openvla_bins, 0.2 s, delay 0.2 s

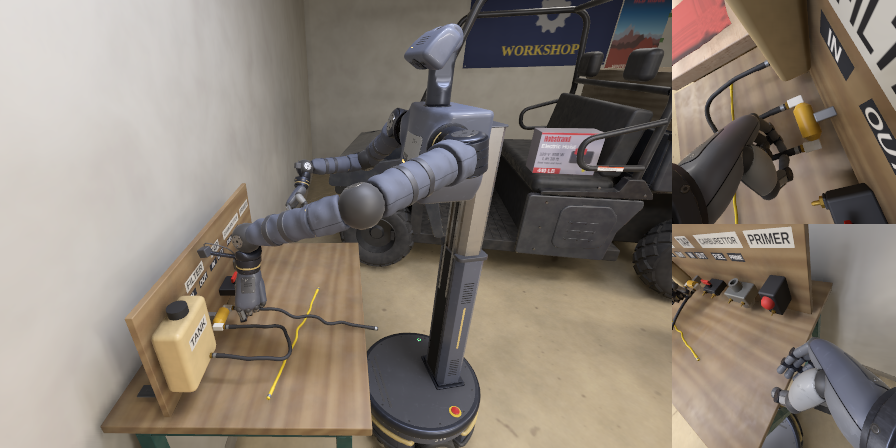R -134 -25 1303, 47 84 -27, -87 49 0, 21, tips 15 29 124, 21 65 125, 4 65 125, -12 65 122, -27 68 110. L -248 233 887, -16 59 79, -16 -81 57, 0, tips 17 -37 107, 18 -56 109, 7 -45 62, -10 -43 56, -23 -42 51. Base. Camera 655, -2 -90 -44

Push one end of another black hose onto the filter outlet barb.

128 128 128 128 128 128 55 128 128 128 128 128 128 128 128 128 128 128 128 128 128 128 132 128 127 128 128 128 0 128 128 128 128 128 128 128 128 128 128 128 128 128 128 128 128 128 128
